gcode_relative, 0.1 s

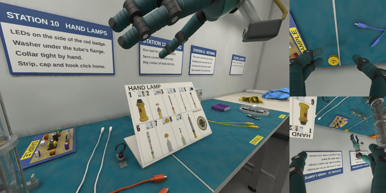R 397 -14 335, 40 77 -50, -89 46 0, 126, tips 0 -76 145, 12 74 147, -12 74 147. L 478 559 121, 14 6 -99, -36 93 0, 63, tips 0 41 145, 12 -40 146, -12 -40 147. Base. Camera 201 0 284, 98 -1 -20, -1 -100 0

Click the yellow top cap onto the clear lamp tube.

T2 G91 G1 X0.0 Y0.0 Z0.0 A0.0 B0.0 C0.0 S64.0
M100 (base) 1.2 3.5 -0.8
